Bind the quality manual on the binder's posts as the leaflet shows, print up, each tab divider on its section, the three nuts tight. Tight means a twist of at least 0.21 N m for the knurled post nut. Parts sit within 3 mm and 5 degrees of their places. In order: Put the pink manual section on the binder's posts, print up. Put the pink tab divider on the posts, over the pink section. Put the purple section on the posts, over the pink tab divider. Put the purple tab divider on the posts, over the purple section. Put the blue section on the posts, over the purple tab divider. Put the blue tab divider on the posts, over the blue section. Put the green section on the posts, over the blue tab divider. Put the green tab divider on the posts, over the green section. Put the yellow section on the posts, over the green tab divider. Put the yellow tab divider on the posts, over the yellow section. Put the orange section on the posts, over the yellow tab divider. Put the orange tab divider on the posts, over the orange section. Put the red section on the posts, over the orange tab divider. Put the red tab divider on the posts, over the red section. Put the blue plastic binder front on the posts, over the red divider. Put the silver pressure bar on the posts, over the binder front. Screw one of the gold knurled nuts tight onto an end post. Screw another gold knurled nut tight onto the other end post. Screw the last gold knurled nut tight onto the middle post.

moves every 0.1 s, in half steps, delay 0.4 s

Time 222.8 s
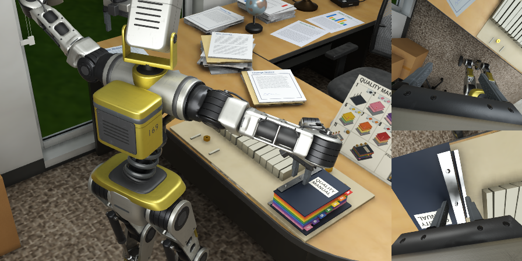C536 R595788573500600500439500579040e587704508 L437702667500600500584500446110e372661638

R430504568e515544561
R424512574500496500500
R424512574500496500500
R423514573500496500500
R425514572500496500500
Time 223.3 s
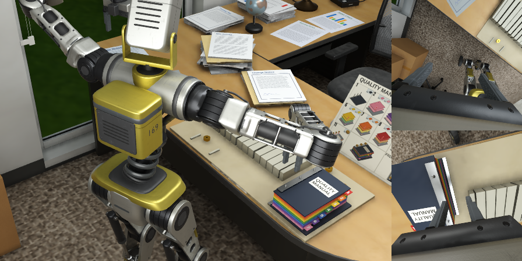C536 R586780583500600500437500578043e588706511 L437702667500600500584500446110e373661638

R424512574500496500500
R424512574500496500500
R423514573500496500500
R425514572500496500500
R424512574501496502500
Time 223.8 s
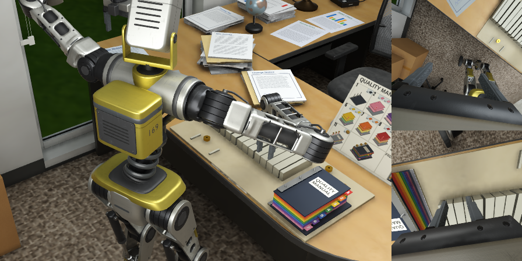C536 R568783600500600500435500576043e589720532 L437702667500600500584500446110e373661638

R424512574501496502500
R424512574502496499500
R426512573502494499500
R423512573
R425512572500496500500
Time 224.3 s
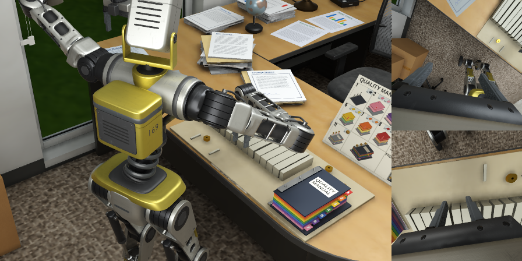C536 R545787622500600500432500573043e582730557 L437702667500600500584500446110e373661638

R428512569500496500500
R435514565
R452520544503498501500
R475524523
R492516510
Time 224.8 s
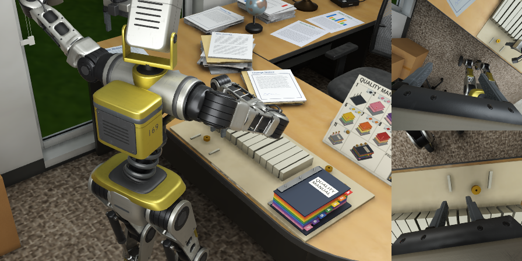C536 R526791642500600499429501570043e566735580 L437702667500600500584500446110e373661638

R498506504500498500500
hold
R499500498500500500500
hold
R502502499
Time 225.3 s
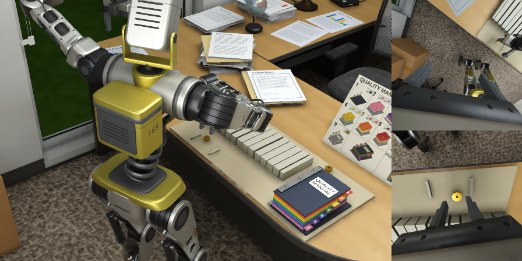C536 R517795650500600500428500569043e555735589 L437702667500600500584500446110e373661638

R503514501
R503528501
R501536502
R501538502
R500536500
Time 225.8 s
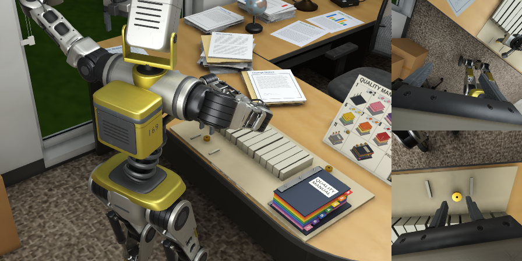C536 R517795650500600500428500569043e555735589 L437702667500600500584500446110e372661638

R500530500501502502500
R501516502
hold
R500500500
R500500500500500500460
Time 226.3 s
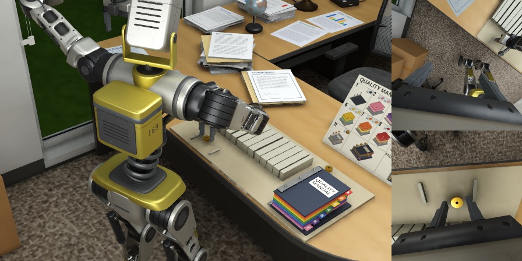C536 R517805651500600500428500569043e552738589 L437702667500600500584500446110e372661638

R502500499500500500460
R500500500500500500462
hold
hold
hold
R502482499
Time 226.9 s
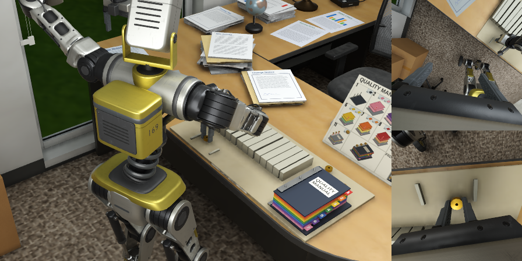C536 R517806651499600500428499570025e552739588 L437702667500600500584500446110e372661638

R507466496
R531462478
R559468458
R578474443
R583478440
R585482439
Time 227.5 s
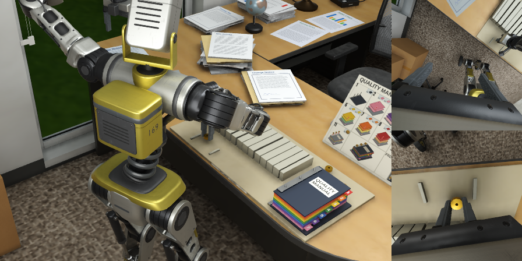C536 R518802651500600501428499570025e554738588 L437702667500600500584500446110e372661638

R586482438
R586482438499500498500
R586482438
R586482438
R586482438
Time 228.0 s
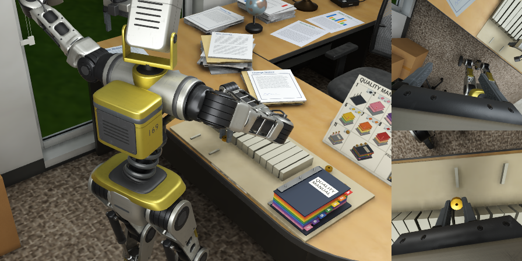C536 R537796637499600501428499570025e571735573 L437702667500600500584500446110e372661638

R586482438
R586482438
R585482439
R585480439
R586480438
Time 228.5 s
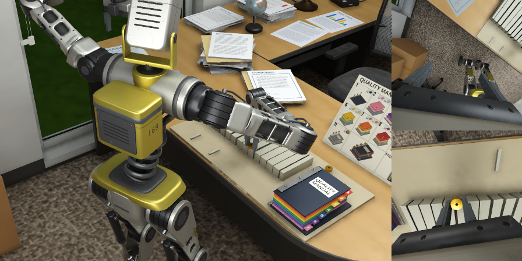C536 R560791620500600501428500570025e584728552 L437702667500600500584500446110e372661638

R586482438500502500500
R586482438
R585482439
R581482441
R576484447
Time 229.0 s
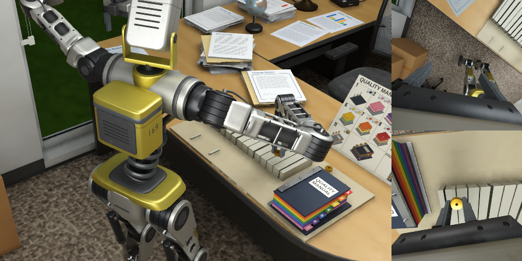C536 R583786603500600500428500570025e590718532 L437702667500600500584500446110e372661638

R557492459
R538502474
R518504487
hold
R500500500
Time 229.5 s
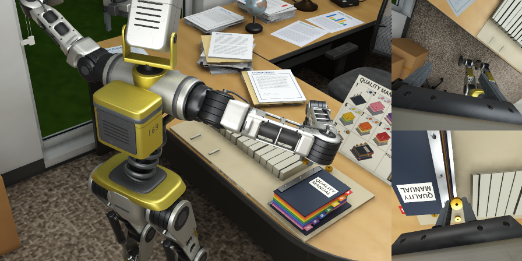C536 R604781587500600501429500570025e590709518 L437702667500600500584500446110e372661638

hold
hold
R499506503
R499514503498500501500
R499516503
R500514500
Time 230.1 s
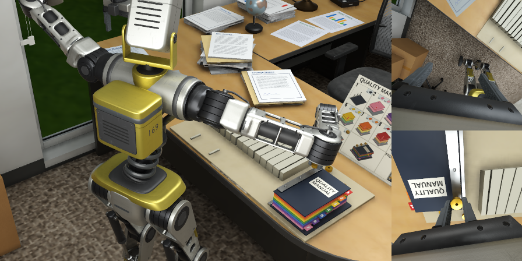C536 R609781583500600500429500570025e589708516 L437702667500600500584500446110e372661638

R500508500
hold
hold
R500506500
R500510500500508500500
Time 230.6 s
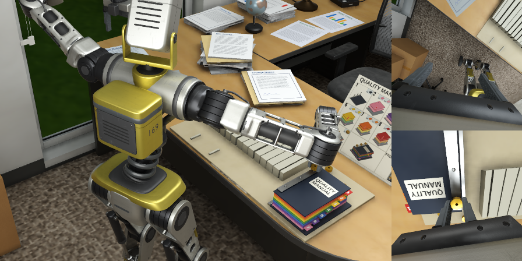C536 R609785584500600500429500570025e589710518 L437702667500600500584500446110e373661638

R500508500500544500500e502496503
R500506500499582498500
R498506501499602498500
R498506501499606498500
R498506501499606498500
R498506501499606498500
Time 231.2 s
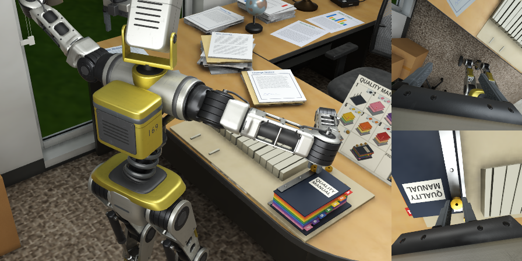C536 R609785584500600500438500579025e590710518 L437702667500600500584500446110e373661638

R499506503500608500500
R499506503500608500500
R499506503500606500500
R499506503500606500500
R499506503500608500500
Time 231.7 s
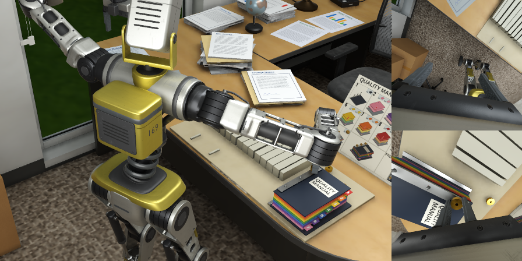C536 R609785584500600500518500598025e589710518 L437702667500600500584500446110e373661638

R499506503500608500500e502500506
R499506503500606500500
R499506503500606500500
R499506503500608500500
R499504503500608500500
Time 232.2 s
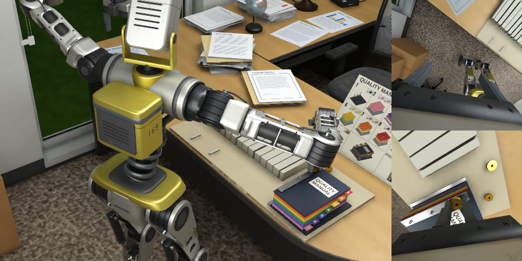C536 R609786584500600500595500531025e589711517 L437702667500600500584500446110e373661638

R499504503500606500500
R501504502499606498500
R501504502499608498500
R501504502500608500500
R501504502500608500500
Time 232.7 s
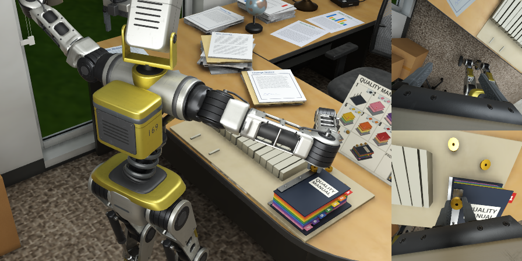C536 R609786584500600500579500439025e589711517 L437702667500600500584500446110e372661638

R501504502499608498500e501498502
R501504502499606498500
R501504502500606500500
R501504502500608500500
R501504502500608500500
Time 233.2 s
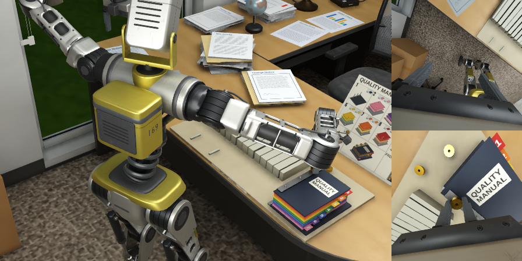C536 R609786584500600500495500400025e589712517 L437702667500600500584500446110e372661638

R501504502499608498500
R501504502499600498500
R501504502500564500500
hold
hold
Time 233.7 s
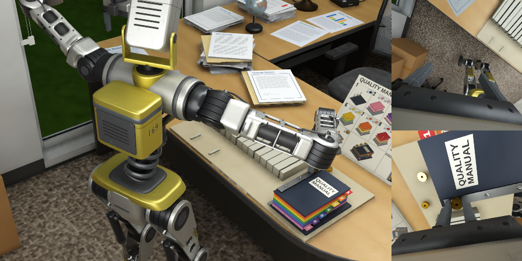C536 R609786584500600500420500440025e589712517 L437702667500600500584500446110e373661638

hold
R500504500500502500511
hold
R500504500500500500500
hold
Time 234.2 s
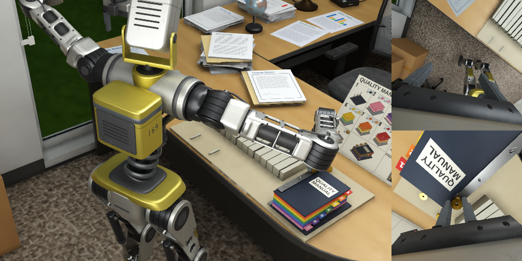C536 R609786584500600500400500493025e588713517 L437702667500600500584500446110e373661638

R500500500500476500500
R500500500500434500500
R500500500500404500500
R500500500500394500500
R500500500500394500500
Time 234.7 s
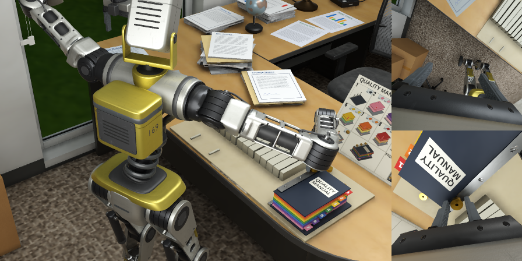C536 R609786584500600500400500494036e588713517 L437702667500600500584500446110e373661638

R500500500500394500500e503490501
R500498500500394500500
R501498502500392500500
R500500500498392501500
R500500500498394501500
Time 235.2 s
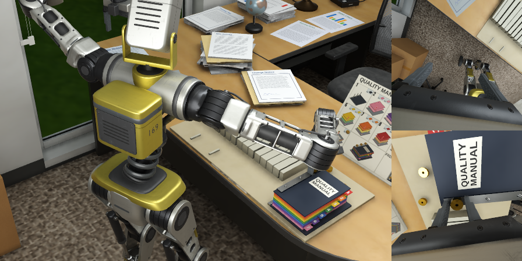C536 R609786584500600500435500424036e588713517 L437702667500600500584500446110e373661638

R500500500501394502500
R500500500501392502500
R500500500500392500500
R500500500500394500500
R500500500500394500500
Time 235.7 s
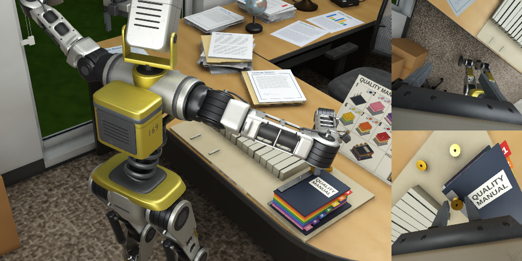C536 R609786584500600499517499402036e589712518 L437702667500600500584500446110e373661638

R502500499500392500500
R500500500500392500500
R500500500500394500500e503492505
R500500500500394500500
R500500500500392500500
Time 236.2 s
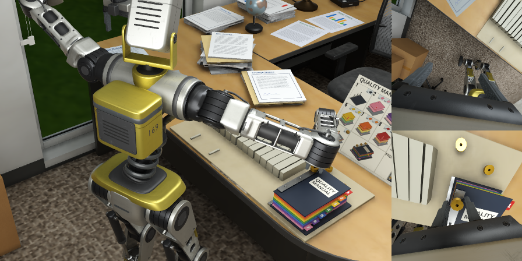C536 R609786584500600500595500469036e589712518 L437702667500600500584500446110e373661638

R499502498500392500500
R500500500500392500500
R500500500500394500500
R500500500500394500500
R500500500500392500500
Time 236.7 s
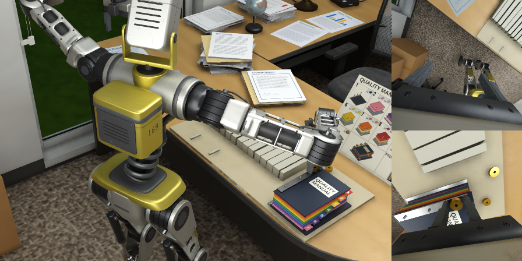C536 R609786584500600500579500562036e589710518 L437702667500600500584500446110e372661638

R500500500500392500500
R500500500500394500500
R500500500500394500500
R500500500500416500500
R500500500500458500500
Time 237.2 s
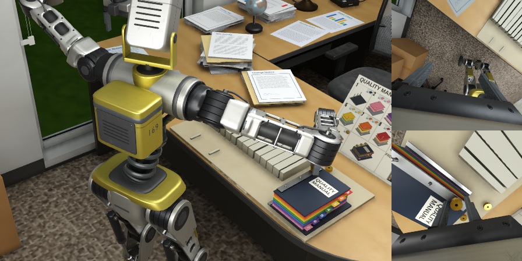C536 R609786584500600500502500600036e589710518 L437702667500600500584500446110e372661638

hold
hold
R501500502500500500464
hold
hold
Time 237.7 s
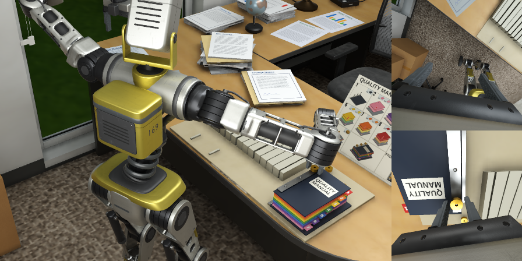C536 R609786584500600500425501566036e589710518 L437702667500600500584500446110e372661638

hold
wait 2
R498500501500544500500
R498500501500588500500e502496503
R498500501500606500500
R498500501500606500500
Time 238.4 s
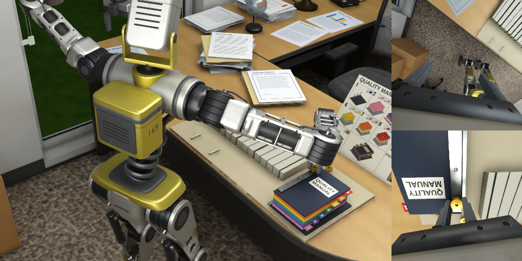C536 R609786584500600500425501566025e589710518 L437702667500600500584500446110e372661638

R498500501500608500500
R498500501500608500500
R499500503500606500500
R499500503500606500500
R499500503499608498500
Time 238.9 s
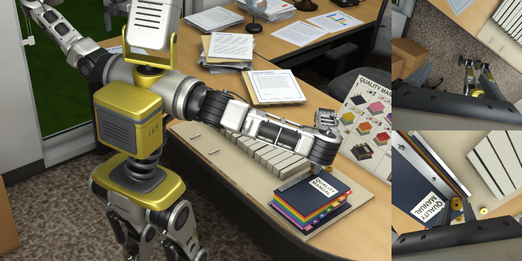C536 R609786584500600499485501599025e589710518 L437702667500600500584500446110e373661638

R499500503499608498500
R499500503500606500500
R499500503500606500500
R499500503499608498500e501496502
R499500503499608498500
